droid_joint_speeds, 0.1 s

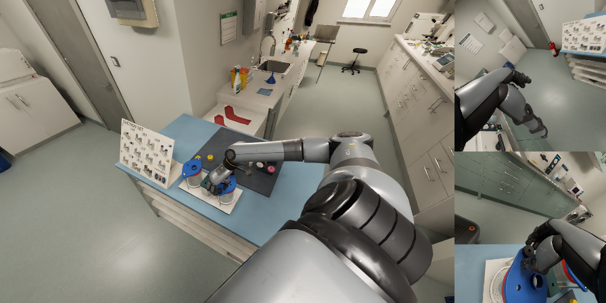R joints 19 73 -46 106 101 -46 -62, 458 -275 168, 1 -1 -100, 21 98 0, 32, tips 17 23 123, 26 71 125, 6 71 124, -13 40 66. L joints -24 71 65 127 90 -97 16, 372 481 600, 0 0 -100, -100 0 0, 96, tips 17 13 122, 29 -106 123, 6 -107 125, -18 -107 121. Torso joints 928. Base. Head -38 45. Camera 115 -50 825, 56 -44 -71, -62 -79 0

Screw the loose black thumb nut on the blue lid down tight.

[0.00, -0.01, 0.00, -0.02, 0.01, -0.01, -0.01, 0.67, 0.000, 0.000, 0.000, 0.000, 0.000, 0.000, 0.000, 0.000, 0.000, 0.000, 0.000, 0.000, 0.00, 0.01, -0.01, 0.00, 0.00, 0.01, 0.01, 0.00, 0.000, 0.000, 0.000, 0.000, 0.000, 0.000, 0.000, 0.000, 0.000, 0.000, 0.000, 0.000, 0.000, 0.000, 0.000, 0.00, 0.00, 0.00]
